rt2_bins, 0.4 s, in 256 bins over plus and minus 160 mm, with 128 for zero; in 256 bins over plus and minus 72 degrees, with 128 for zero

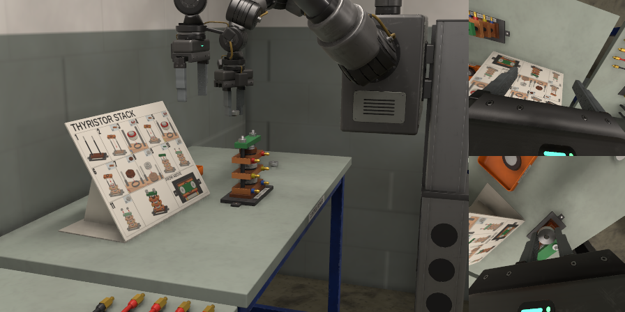R 480 -74 231, 0 -1 -100, -54 -84 0, 32. L 449 311 328, 0 0 -100, 0 100 0, 110. Base. Camera -77 1575 487, 31 -92 -22, -95 -32 0

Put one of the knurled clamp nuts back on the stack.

0 94 191 128 128 128 163 253 128 128 128 128 128 128 0 128 128 128
